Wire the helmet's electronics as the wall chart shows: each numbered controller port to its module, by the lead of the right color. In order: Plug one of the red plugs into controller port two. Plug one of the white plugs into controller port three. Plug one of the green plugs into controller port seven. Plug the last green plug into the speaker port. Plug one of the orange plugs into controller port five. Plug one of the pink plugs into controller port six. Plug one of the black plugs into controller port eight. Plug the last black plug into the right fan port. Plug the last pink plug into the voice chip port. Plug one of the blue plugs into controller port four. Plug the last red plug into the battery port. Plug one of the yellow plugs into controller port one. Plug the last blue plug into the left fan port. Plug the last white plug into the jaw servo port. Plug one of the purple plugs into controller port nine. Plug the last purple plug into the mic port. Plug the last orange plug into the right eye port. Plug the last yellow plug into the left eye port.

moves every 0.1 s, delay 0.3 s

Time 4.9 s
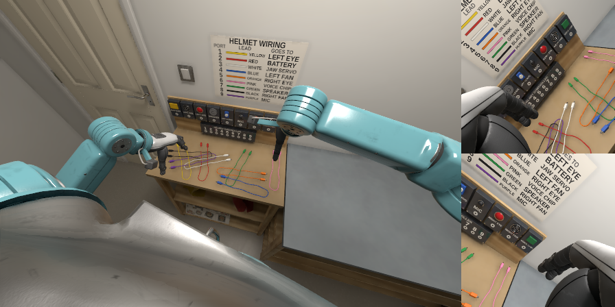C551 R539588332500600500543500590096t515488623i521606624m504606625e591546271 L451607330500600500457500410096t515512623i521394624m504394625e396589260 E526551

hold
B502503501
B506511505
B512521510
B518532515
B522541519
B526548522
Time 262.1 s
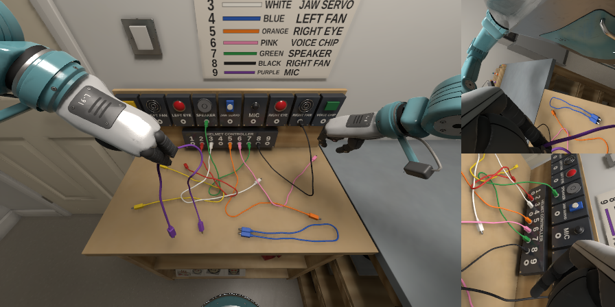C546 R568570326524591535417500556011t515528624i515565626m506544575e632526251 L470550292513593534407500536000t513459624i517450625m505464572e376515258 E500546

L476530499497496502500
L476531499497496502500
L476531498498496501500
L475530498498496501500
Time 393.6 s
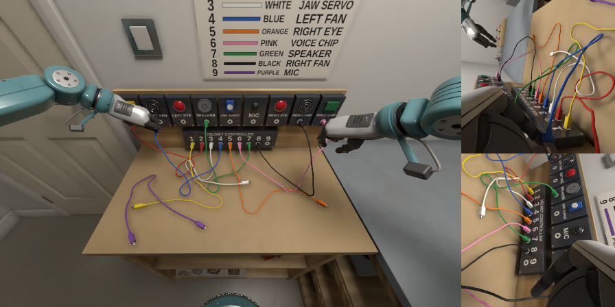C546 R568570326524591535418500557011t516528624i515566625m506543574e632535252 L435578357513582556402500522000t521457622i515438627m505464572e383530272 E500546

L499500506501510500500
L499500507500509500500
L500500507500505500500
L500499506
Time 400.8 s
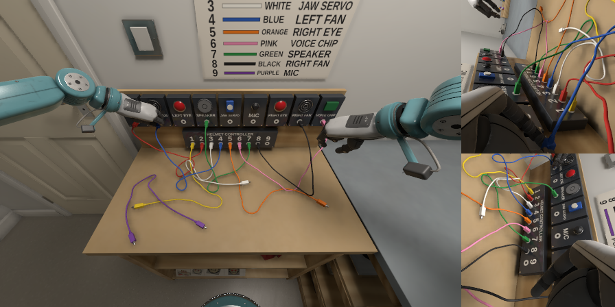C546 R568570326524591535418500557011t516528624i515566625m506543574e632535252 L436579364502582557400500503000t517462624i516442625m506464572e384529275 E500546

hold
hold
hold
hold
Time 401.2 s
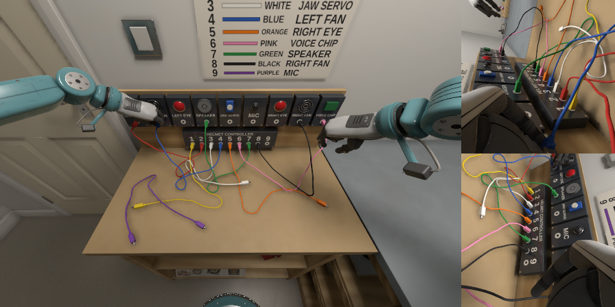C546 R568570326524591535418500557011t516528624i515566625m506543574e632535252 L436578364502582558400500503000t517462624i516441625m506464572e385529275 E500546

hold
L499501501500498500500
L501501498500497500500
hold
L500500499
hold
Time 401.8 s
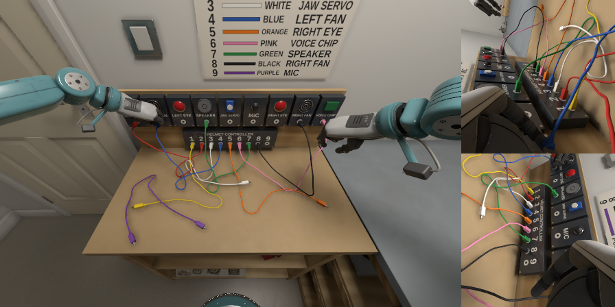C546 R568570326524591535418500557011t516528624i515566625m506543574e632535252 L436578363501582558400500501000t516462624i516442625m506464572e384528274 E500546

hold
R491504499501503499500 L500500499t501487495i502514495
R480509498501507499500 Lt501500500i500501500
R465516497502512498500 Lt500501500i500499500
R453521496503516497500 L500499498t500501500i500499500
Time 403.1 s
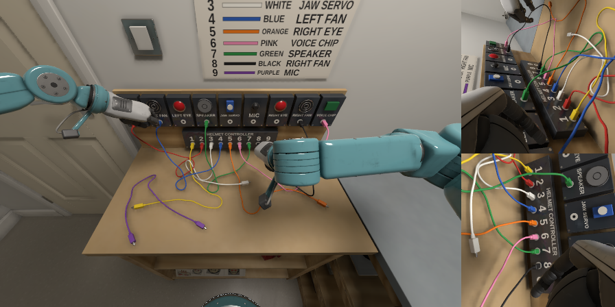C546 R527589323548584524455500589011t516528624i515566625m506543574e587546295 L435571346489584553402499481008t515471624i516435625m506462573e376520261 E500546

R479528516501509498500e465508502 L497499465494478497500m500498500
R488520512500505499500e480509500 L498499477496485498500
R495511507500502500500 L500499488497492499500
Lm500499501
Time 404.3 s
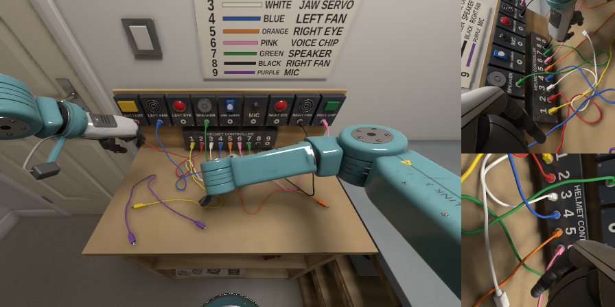C546 R512610328553584513476500597011t516528624i515566625m506543574e563552299 L433570325475591534419500442011t515472624i516434625m506457574e370522248 E500546

R500510500
R500506500
hold
hold
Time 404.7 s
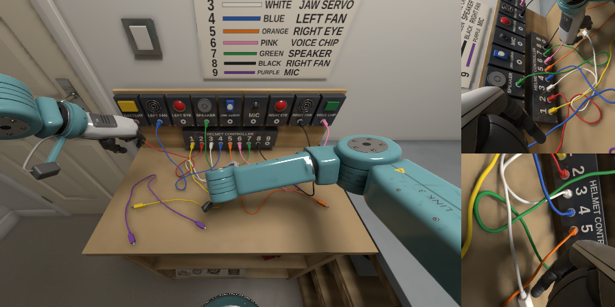C546 R512615328552584513476500597011t516528624i515566625m506543574e564556298 L433570325475591534419499442011t515472624i516434625m506457574e370522248 E500546

Rt500501500
Rt500505500i500496500
hold
Rt500505500i500495500
Rt501505500i501495500
Ri501495500
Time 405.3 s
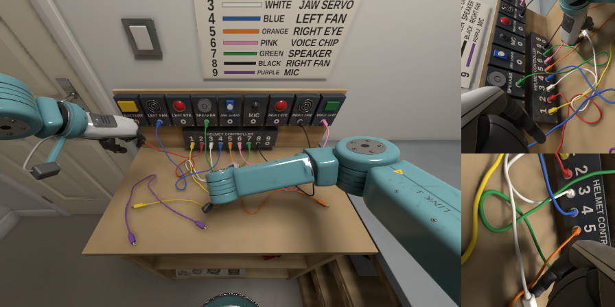C546 R511615328552584513476500597007t515531624i515563625m506543574e564556298 L433570325475591534419500442011t515472624i516434625m506457574e370522249 E500546

Rt500505500i501494500
Rt500500499
Rt501508497i502491497m500500499
Rt502518493i503481492m500500497
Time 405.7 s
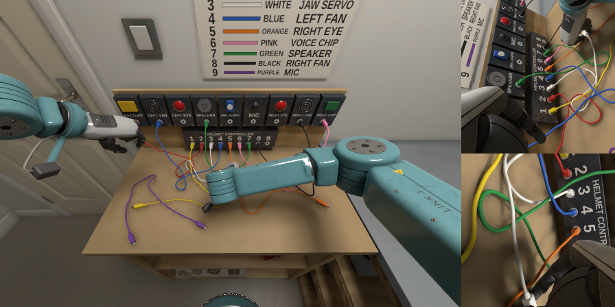C546 R511615328552584513476500597001t515535625i516561626m506543574e564556298 L433570325475591534419500442011t515472624i516434625m506457574e370522249 E500546

Rt503528488i505473486
Ri505475487m500500497
Rt503524490i504478490m500500497
Rt502516494i502485494m500500497
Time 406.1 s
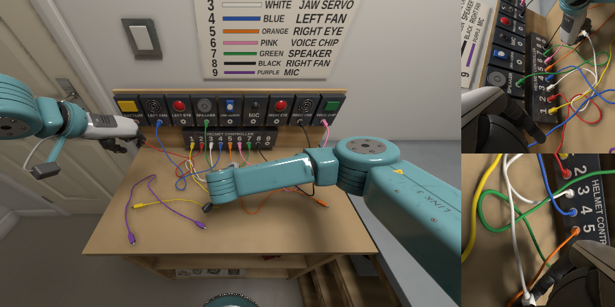C546 R511615328552584513476500597000t515536624i516558625m506544572e564556298 L433570325475591534419499442011t515472624i516434625m506457574e370522248 E500546

Rt502512496i502489496m500500497
R500501500t502514495i502487495m500500497
Rm500500497
Rt502519493i503482493m500500497
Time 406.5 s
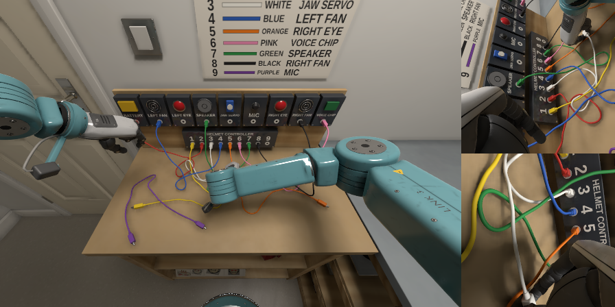C546 R512615328552584513476500597000t515537624i516558625m506544568e564556298 L433570325475591534419500442011t515472624i516434625m506457574e370522249 E500546

Rt503521491i504480491m500500497
Rt503524490i504477490
Rt504526488i504474487m500501498
Rt504526488i501474487
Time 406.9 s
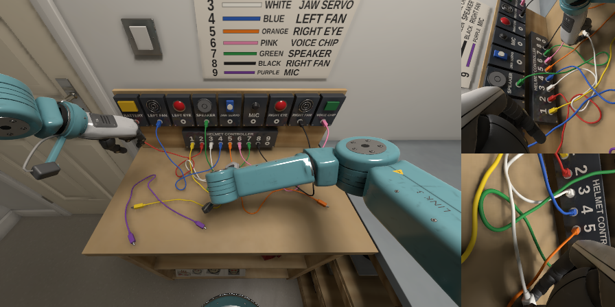C546 R512615328552584513476500597000t515537624i516558625m506544565e564556298 L433570325475591534419500442011t515472624i516434625m506457574e370522249 E500546

hold
L500500500
hold
hold
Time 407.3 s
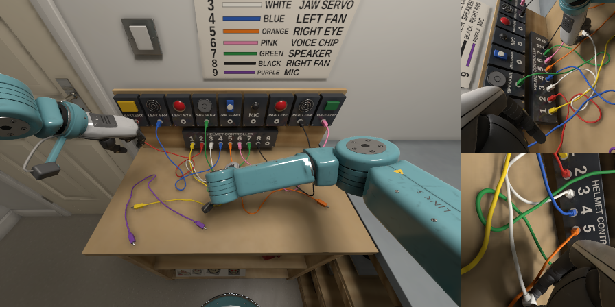C546 R512615328552584513476500597000t513537624i516557625m506545563e564556298 L433570325475591534419500442011t515472624i516434625m506457574e370522248 E500546

Rm499497503
hold
Rm499497503
Rm500497503
Rm500497503
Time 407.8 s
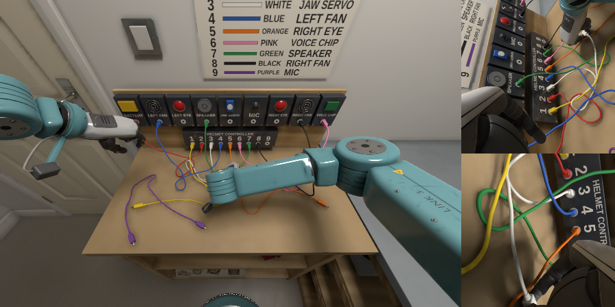C546 R511615328552584513476500597000t513537624i516558625m506542565e564556298 L433570325475591534419500442011t515472624i516434625m506457574e370522248 E500546

Rm500497503
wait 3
R500492500500497499500
R500481500500492498500
R498467500501483498500e514473505
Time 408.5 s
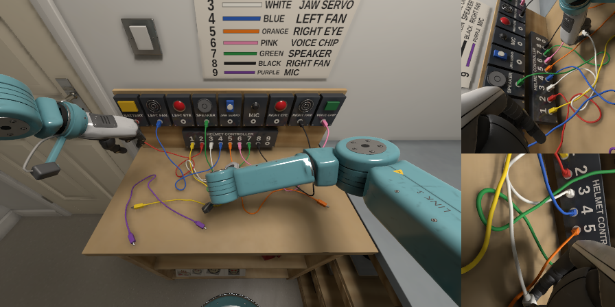C546 R512615328552584513476500597000t513537624i516558625m506538569e564556298 L433570325475591534419500442011t515472624i516434625m506457574e370522248 E500546

R495458500501474498500e522465504
R493457501501468498500e529464501
R492461503500465499500e534468497
R490465507500463500500e536471493
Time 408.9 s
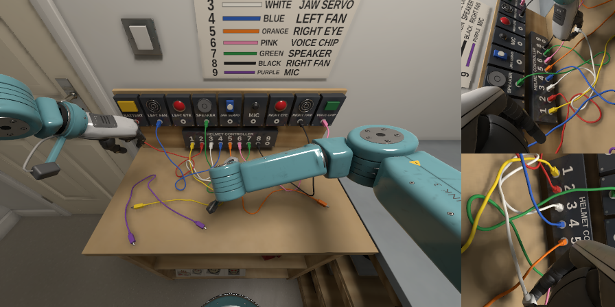C546 R510601328548582530448500585000t513538623i516558625m506538569e569546300 L433570325475591534419500442011t515472624i516434625m506457574e370522248 E500546

R489467513500463500500
R487471522501463499500
R486476532501465499500
R487482539502471500500
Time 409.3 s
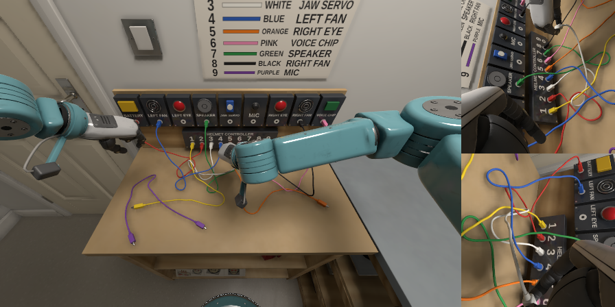C546 R506587332531582549415500552000t513538623i516558625m506538569e584534297 L433570325475591534419500442011t515472624i516434625m506457574e370522249 E500546

R490487541502479501500e497487500
R495493532501488501500e495491501
R498497521e493495502
R500500510
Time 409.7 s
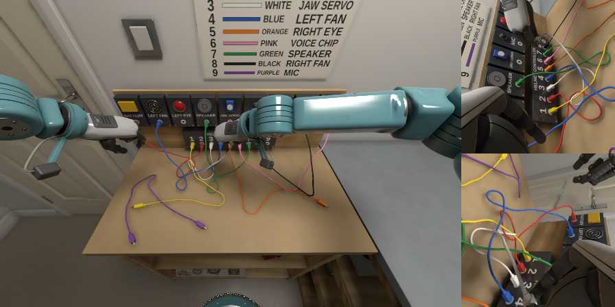C546 R499579347508580560401501512000t513538623i516558625m506538569e587527296 L433570325475591534419499442011t515472624i516434625m506457574e370522249 E500546

R500501504
hold
R500500500
hold
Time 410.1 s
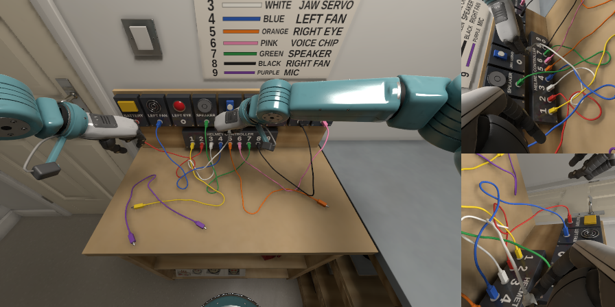C546 R499578353505580560400500508000t513538623i516558625m506538569e585526296 L433570325475591534419500442011t515472624i516434625m506457574e370522249 E500546

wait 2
R501500508m500498503
R501500516500500501500
R501500518
R501500515
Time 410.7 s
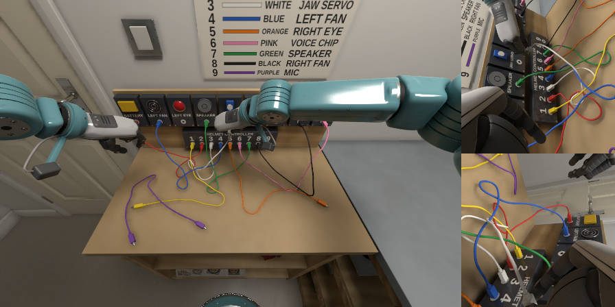C546 R499578353505580560400500508000t513538623i516558625m506538569e585526296 L433570325475591534419500442011t515472624i516434625m506457574e370522249 E500546

R500499512
R499499510
R500500508
R501500505
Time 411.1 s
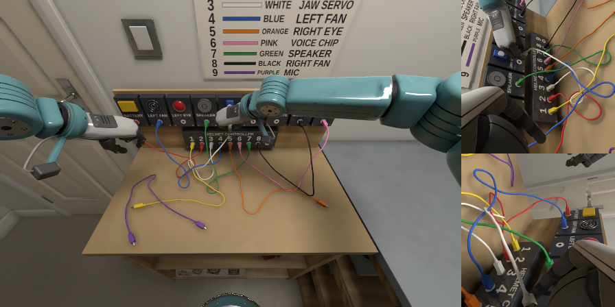C546 R499578360505580560400499508000t513538623i516558625m506536572e583526297 L433570325475591534419499442011t515472624i516434625m506457574e370522248 E500546

R501500503
hold
hold
hold
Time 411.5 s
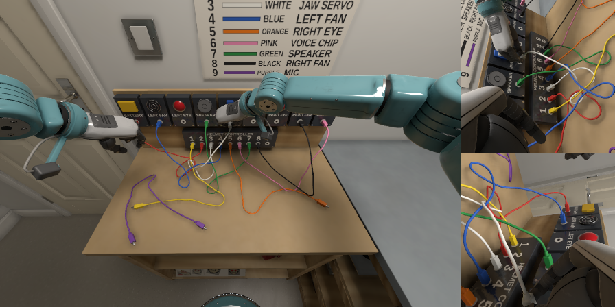C546 R499578363504580560400499508000t514537624i516558625m506536572e582527298 L433570325475591534419500442011t515472624i516434625m506457574e370522249 E500546

R502500504500499500500
R503501505500497500500
R502501505
hold
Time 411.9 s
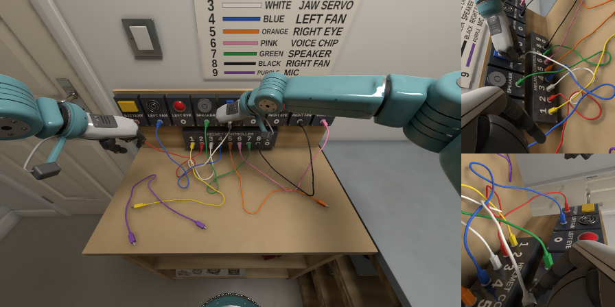C546 R499578363504580560400499508000t514537624i516558625m506536572e582527298 L433570325475591534419500442011t515472624i516434625m506457574e370522249 E500546

hold
hold
R503501504501498499500
R503501505501495499500
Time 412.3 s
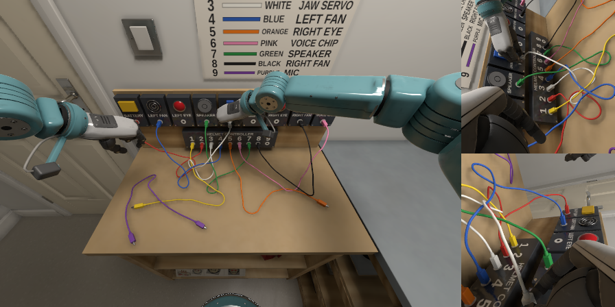C546 R499578363503580560400499505000t515537624i516558625m506536572e582527298 L433570325475591534419500442011t515472624i516434625m506457574e370522249 E500546

R504501508500494500500
R504501509500494500500
R504500509
R504501508501499500500
